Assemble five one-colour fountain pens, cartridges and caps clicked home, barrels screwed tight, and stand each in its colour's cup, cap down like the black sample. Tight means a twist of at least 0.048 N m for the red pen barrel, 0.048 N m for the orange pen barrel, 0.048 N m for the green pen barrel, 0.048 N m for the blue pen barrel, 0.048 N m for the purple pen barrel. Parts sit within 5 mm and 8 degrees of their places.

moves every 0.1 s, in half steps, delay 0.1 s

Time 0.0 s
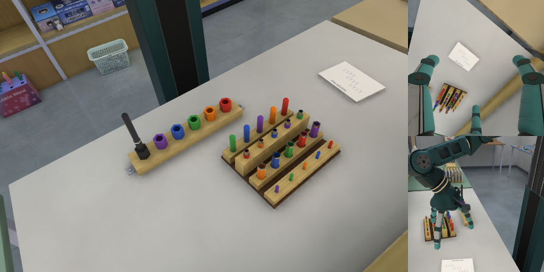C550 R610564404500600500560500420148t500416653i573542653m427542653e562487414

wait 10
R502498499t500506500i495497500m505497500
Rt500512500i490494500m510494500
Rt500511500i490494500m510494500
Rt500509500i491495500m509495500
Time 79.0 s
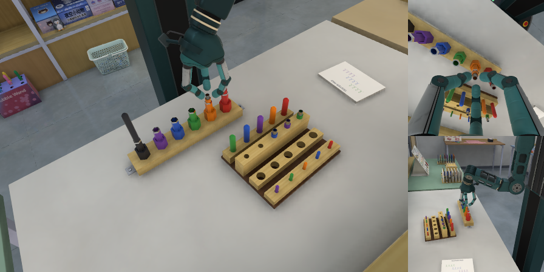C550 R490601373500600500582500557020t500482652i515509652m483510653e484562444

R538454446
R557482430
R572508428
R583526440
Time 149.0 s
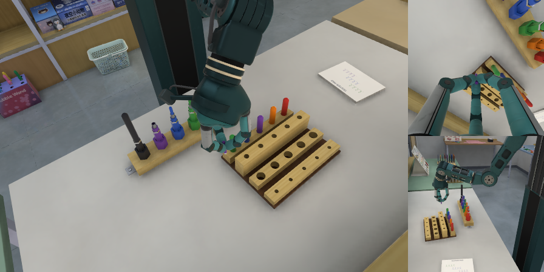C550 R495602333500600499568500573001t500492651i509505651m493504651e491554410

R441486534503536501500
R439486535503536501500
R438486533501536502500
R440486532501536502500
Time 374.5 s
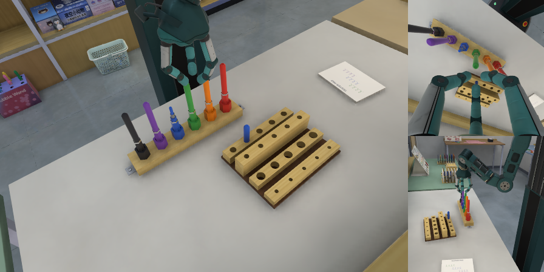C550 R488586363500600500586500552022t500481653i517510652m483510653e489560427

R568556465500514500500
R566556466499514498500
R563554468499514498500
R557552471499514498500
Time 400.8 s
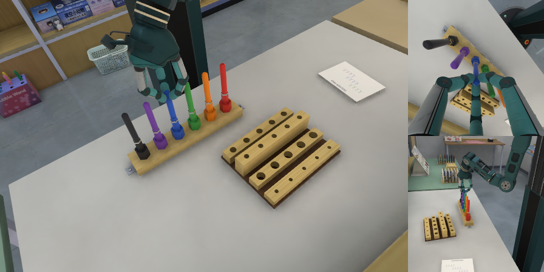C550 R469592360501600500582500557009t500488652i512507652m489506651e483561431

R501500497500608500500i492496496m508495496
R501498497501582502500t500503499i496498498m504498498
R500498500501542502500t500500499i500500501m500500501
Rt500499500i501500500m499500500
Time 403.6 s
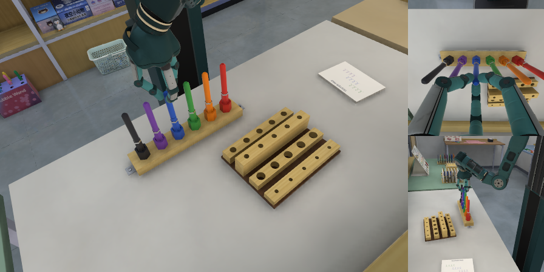C550 R469592360500600499600500503011t500486652i512507652m488507652e484559422

R500500500502496499500t500499500i501501500m499501500
R500500500502460499500t500498500i502501500m498501500
R500500500500418500500t500498500
R501500502500396500500
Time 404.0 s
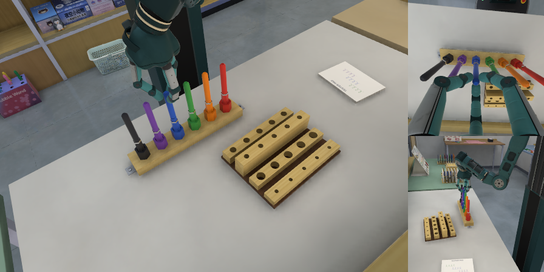C550 R469592360501600500595499531015t500484652i514508652m486508652e484560426

R501500502500394500500t500498500i502501500m498501500
R498500501498394501500t500498500
R499500498497398499500t500501501i499500501m501499501
R499500498497430499500t500501500i499499500m501499500
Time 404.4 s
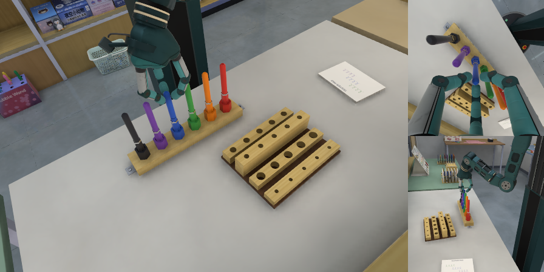C550 R469592360500600501546499589019t500482652i515509652m485509652e482562435

R500500500497468499500t500506498i493496497m507496497
R500500500500490500500t500503500i497498500m503498500
R500500500500502500500t500504499i495497498m505497498
R501500502500540500500t500508496i489494494m511494494
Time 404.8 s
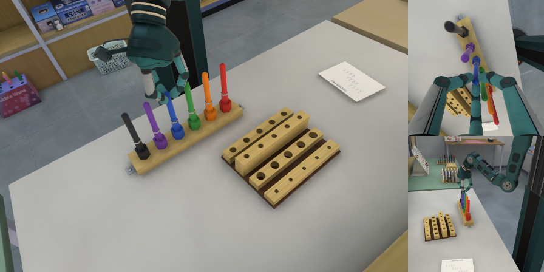C550 R469592360500600500533500594012t500485652i512507652m488507652e482562436

R501500502500582500500t500513493i484491489m517490489
R500500500500604500500i485491490m515491490
R499500498500608500500m515491490
R501500497500608500500
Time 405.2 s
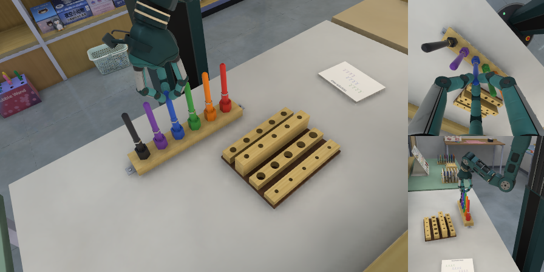C550 R469592360501600499585500552009t500487651i511506651m489506651e483561430

R501498497501604502500t500509495i488493493m512493493
R500498500501570502500t500504498i495497497m505497497
R500500500502532499500t500499500i501500500m499500500
R501500502502508499500t500499500
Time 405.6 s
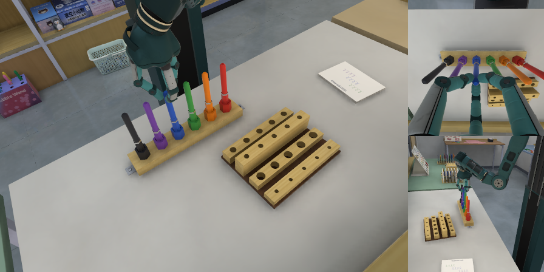C550 R469592360500600499600500503011t500486651i512507651m488507651e484559422

R500500500500496500500t500498500i501501500m499501500
R500500500500460500500t500498500i501501500m499501500
R500500500502418499500
R501500502500396500500
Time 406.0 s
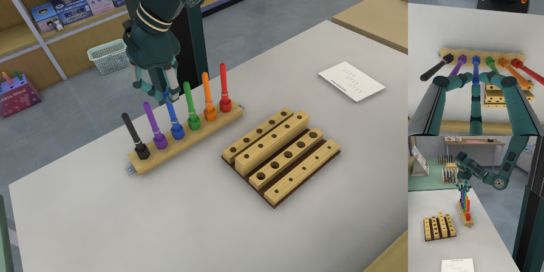C550 R469592360500600500595499531015t500484651i513508651m487508651e484560426

R499500503498394501500t500499500i501501500m498501500
R498500501497392499500t500498501i502501501m497501501
R500500500499398498500t500500501i500500501m500500501
R499498498498430501500t500503501i498499501m502499501
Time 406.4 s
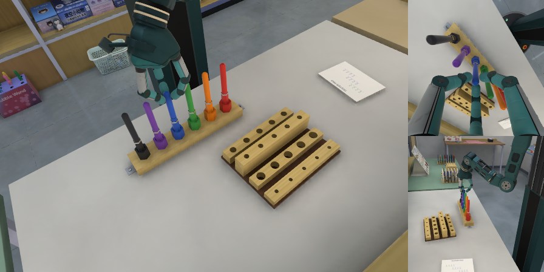C550 R469592360500600501546499589018t500482652i515509652m485509652e482562435

R499498498498468501500t500501500i501500500m500500501
Rt500505498i495497497m506497497
Rt500502500i499499500m502499500
Rt500503499i496498499m505497498
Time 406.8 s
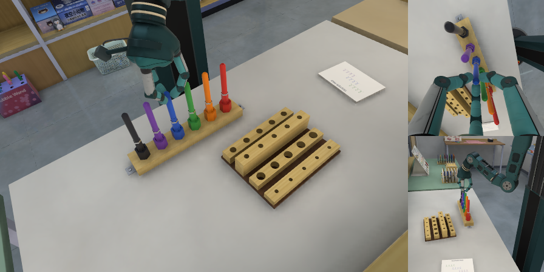C550 R469592360500600500533500594012t500486652i513507651m488507652e482562436

Rt500508496i490494495m511494494
R500502500500504500500t500513493i483490490m517490489
R500502500500538500500i485491490m515491490
R501500502502580499500m515491490
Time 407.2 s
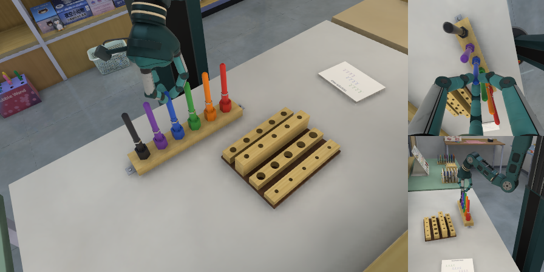C550 R469592360500600500543500590009t500487651i511506651m489506651e482562436

R502500499500602500500i485491490
R501500497500608500500t500513493
R501500497500608500500
R500500500500604500500t500510495i488493493m512493493
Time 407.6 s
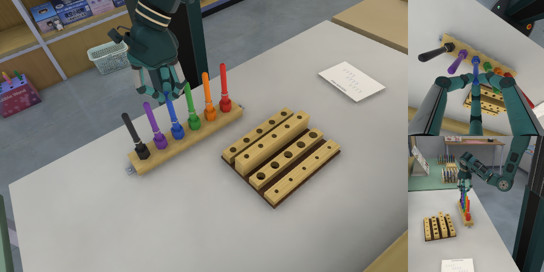C550 R469592360501600499594500534009t500487651i511506651m489506651e484560427

R500500500501570502500t500504498i495497497m505497497
R500500500501532502500t500499500i501500500m499500500
R500500500t500499500
R500500500502496499500t500498500i501501500m499501500
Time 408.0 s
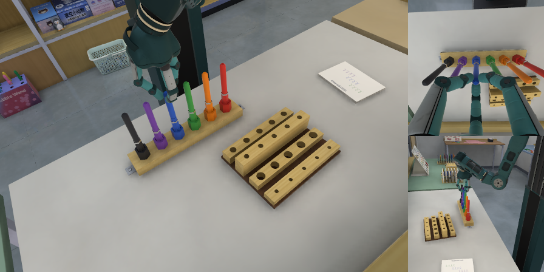C550 R469592360499600499600501502012t500485652i512507651m488507651e484559422

R500500500502460499500t500498500i501501500m499501500
R500500500500418500500
R500500500500396500500
R501500502500392500500t500499500i501501500m498501500
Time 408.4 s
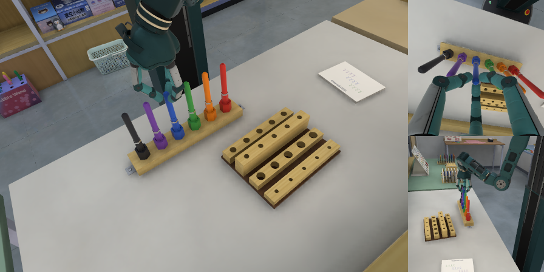C550 R469592360500600501587500549015t500483652i513508651m487508651e484561429

R501500502499392498500t500498501i502501501m497501501
R500500500497398499500t500501501i500500501m500500501
R499498498497430499500t500501500i500500501m500500501
R499498498497468499500t500506498i493496497m507496497
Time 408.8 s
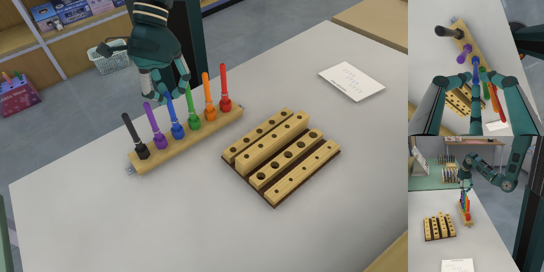C550 R469592360500600500536500593017t500483652i514508652m486508652e482562436

Rt500503500i497498500m503498500
R498502501500504500500t500504499i495497498m505497498
R499502503500540500500t500509496i489494494m511494494
R501502502502582499500t500513492i484491489m516491489
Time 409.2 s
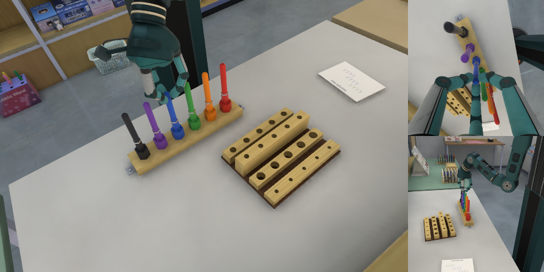C550 R469592360500600500543500590010t500486652i512507651m489507651e482562436

R502500499500602500500t500511494i486492491m514492491
R501500497501606502500t500511494i486492491m515492491
R501500497501608502500i485491491
R499498498500604500500t500509495i488493493m512493493
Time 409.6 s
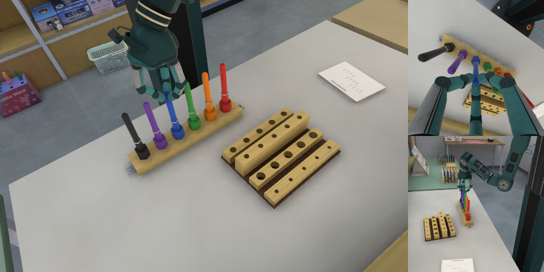C550 R469592360500600500594500535009t500487651i511506651m489506651e484560427

R500498500500572500500t500504498i495497497m505497497
R500498500500532500500t500499500i501500500m499500500
R500500500t500499500
R500500500502496499500t500498500i501501500m499501500
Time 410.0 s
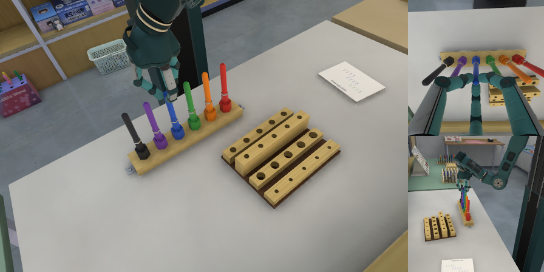C550 R469592360500600499600500502012t500485651i512507651m488507651e484559422

R500500500502460499500i501501500m499501500
R502500499500420500500
R501500502500398500500
R499500503498392501500t500498500i502501500m498501500
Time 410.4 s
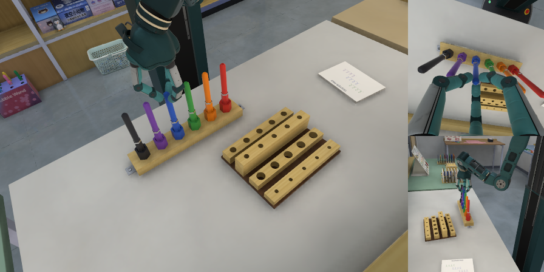C550 R469592360501600501587499549015t500484651i513508651m487508651e484561429

R498500501498392501500t500498501i502501501m498501501
R500500500497398499500t500500501i500500501m500500501
R499500498497430499500t500503501i498499501m502499501
R499500498499468498500t500501500i499500500m501500500
